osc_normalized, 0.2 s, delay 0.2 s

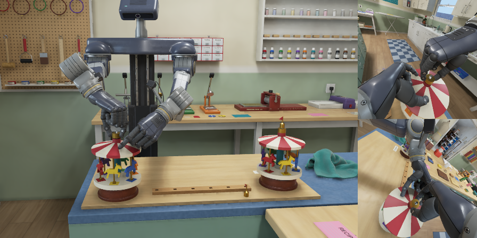R 687 -77 217, 1 3 -100, 30 95 3, 11, tips 16 28 124, 15 65 126, 7 44 70, -10 40 62, -21 41 56. L 692 -47 186, -13 -74 -66, -98 17 0, 43, tips 20 -7 125, 17 -86 126, 6 -44 70, -10 -41 62, -21 -40 56. Base. Camera 1675 20 470, -97 10 -21, 10 99 1

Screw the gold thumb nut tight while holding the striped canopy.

[0.000, 0.000, 0.000, 0.000, 0.000, 0.000, 0.64, -0.049, 0.009, -0.006, 0.048, -0.005, -0.006, 0.000, 0.000, 0.000, 0.000, 0.000, 0.000, 0.000, 0.000, 0.000, 0.000, 0.000, 0.000, 0.000, 0.000, 0.000, 0.18, 0.000, 0.000, 0.000, 0.000, 0.000, 0.000, 0.000, 0.000, 0.000, 0.000, 0.000, 0.000, 0.000, 0.000, 0.000, 0.000, 0.000, 0.000]
